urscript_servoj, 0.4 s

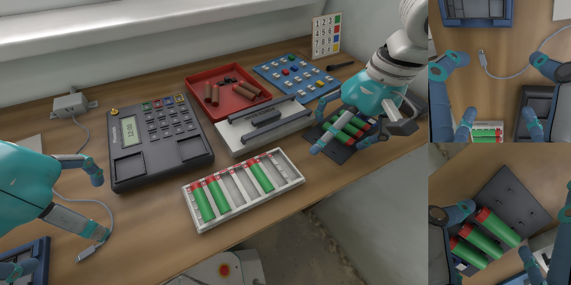R joints 40 59 -66 111 60 -75 30, 363 -291 25, 0 -1 -100, 86 51 0, 75, tips 0 -45 123, 94 0 110, 0 44 123, -90 0 114. L joints 43 44 -75 136 -130 96 159, 233 164 74, 0 1 -100, 46 89 1, 91, tips 0 52 123, 52 0 123, 0 -52 123, -52 0 123. Torso joints 507. Base. Head -7 53. Camera 149 -9 312, 59 -7 -80, -12 -99 0
servoj([0.6930, 1.0305, -1.1561, 1.9366, 1.0467, -1.3136, 0.5209]) # right
rq_move(102) # right
set_thumb([0.000, -0.045, 0.123]) # right
set_index([0.094, 0.000, 0.110]) # right
set_middle([0.000, 0.044, 0.123]) # right
set_ring([-0.090, 0.000, 0.114]) # right
servoj([0.7491, 0.7593, -1.3111, 2.3698, -2.2606, 1.6708, 2.7689]) # left
rq_move(72) # left
set_thumb([0.000, 0.052, 0.123]) # left
set_index([0.052, 0.000, 0.123]) # left
set_middle([0.000, -0.052, 0.123]) # left
set_ring([-0.052, 0.000, 0.123]) # left
set_torso([0.507])
set_base([0.000, 0.000, 0.0000])
set_head([-0.1188, 0.9306])

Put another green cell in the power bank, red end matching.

servoj([0.6921, 1.0302, -1.1561, 1.9375, 1.0449, -1.3135, 0.5225]) # right
rq_move(150) # right
set_thumb([0.000, -0.032, 0.123]) # right
set_index([0.097, 0.000, 0.108]) # right
set_middle([0.000, 0.032, 0.123]) # right
set_ring([-0.096, 0.000, 0.108]) # right
rq_move(71) # left
set_thumb([0.000, 0.053, 0.123]) # left
set_middle([0.000, -0.053, 0.123]) # left
